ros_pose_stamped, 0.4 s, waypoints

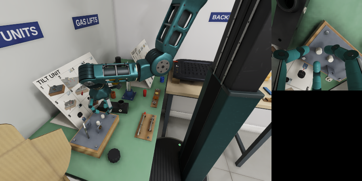R 440 86 94, 4 1 -100, -3 100 1, 39, tips 0 -28 153, 24 14 153, -24 14 153. Base. Camera 197 517 529, 14 -81 -57, -99 -16 -1
pose: {position: {x: 0.4401, y: 0.0864, z: 0.0936}, orientation: {x: -0.016, y: 1.000, z: 0.005, w: 0.018}}
gripper: {position: 0.0393}
thumb: {thumb_x: 0.0000, thumb_y: -0.0280, thumb_z: 0.1530}
index: {index_x: 0.0242, index_y: 0.0140, index_z: 0.1528}
middle: {middle_x: -0.0241, middle_y: 0.0139, middle_z: 0.1527}
base: {forward: 0.0000, left: 0.0000, turn_left: 0.000}

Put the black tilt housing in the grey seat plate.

pose: {position: {x: 0.3841, y: -0.0125, z: 0.0946}, orientation: {x: 0.060, y: 0.998, z: -0.004, w: 0.017}}
gripper: {position: 0.0546}
thumb: {thumb_x: 0.0000, thumb_y: -0.0357, thumb_z: 0.1526}
index: {index_x: 0.0308, index_y: 0.0181, index_z: 0.1522}
middle: {middle_x: -0.0308, middle_y: 0.0181, middle_z: 0.1521}
